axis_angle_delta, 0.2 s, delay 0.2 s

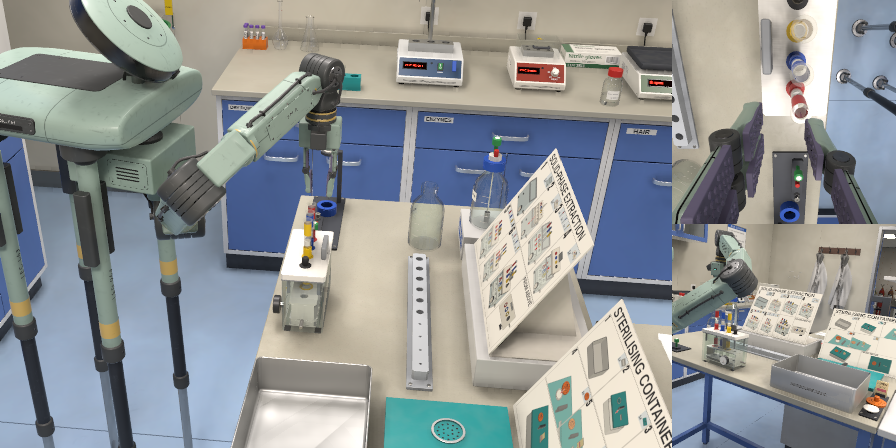R 536 52 286, 0 0 -100, -98 -21 0, 32. Base. Camera 992 -1361 1026, -25 84 -49, 95 30 3

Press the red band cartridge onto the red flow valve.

position: 5.8 1.3 1.4; rotation: -0.72 -0.70 0.00 0.5
base: 0.0 0.0 0.0
